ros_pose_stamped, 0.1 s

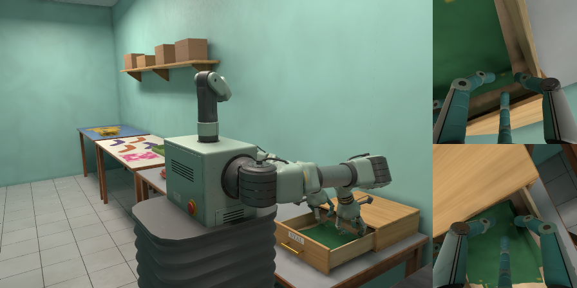R 643 -78 82, 38 0 -93, -80 -50 -33, 39, tips 0 -27 147, 24 14 147, -24 14 147. L 643 78 82, 38 0 -93, 0 100 0, 40, tips 0 28 146, 24 -14 147, -24 -14 147. Base. Camera -440 -819 691, 51 84 -20, 85 -52 -3
right_pose: {position: {x: 0.6429, y: -0.0782, z: 0.0825}, orientation: {x: -0.851, y: 0.489, z: -0.167, w: 0.096}}
right_gripper: {position: 0.0392}
right_thumb: {thumb_x: 0.0000, thumb_y: -0.0272, thumb_z: 0.1465}
right_index: {index_x: 0.0241, index_y: 0.0139, index_z: 0.1467}
right_middle: {middle_x: -0.0241, middle_y: 0.0140, middle_z: 0.1466}
left_pose: {position: {x: 0.6426, y: 0.0783, z: 0.0819}, orientation: {x: -0.002, y: 0.982, z: 0.000, w: 0.191}}
left_gripper: {position: 0.0396}
left_thumb: {thumb_x: 0.0000, thumb_y: 0.0275, thumb_z: 0.1465}
left_index: {index_x: 0.0241, index_y: -0.0144, index_z: 0.1466}
left_middle: {middle_x: -0.0240, middle_y: -0.0140, middle_z: 0.1468}
base: {forward: 0.0000, left: 0.0000, turn_left: 0.000}

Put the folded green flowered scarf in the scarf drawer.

right_pose: {position: {x: 0.6421, y: -0.0777, z: 0.0840}, orientation: {x: -0.851, y: 0.489, z: -0.167, w: 0.096}}
right_gripper: {position: 0.0391}
right_thumb: {thumb_x: 0.0000, thumb_y: -0.0270, thumb_z: 0.1466}
right_index: {index_x: 0.0232, index_y: 0.0139, index_z: 0.1466}
right_middle: {middle_x: -0.0246, middle_y: 0.0145, middle_z: 0.1464}
left_pose: {position: {x: 0.6420, y: 0.0779, z: 0.0839}, orientation: {x: -0.002, y: 0.982, z: 0.000, w: 0.191}}
left_gripper: {position: 0.0390}
left_thumb: {thumb_x: 0.0000, thumb_y: 0.0275, thumb_z: 0.1462}
left_index: {index_x: 0.0240, index_y: -0.0143, index_z: 0.1464}
left_middle: {middle_x: -0.0239, middle_y: -0.0139, middle_z: 0.1466}
base: {forward: 0.0000, left: -0.0001, turn_left: 0.000}
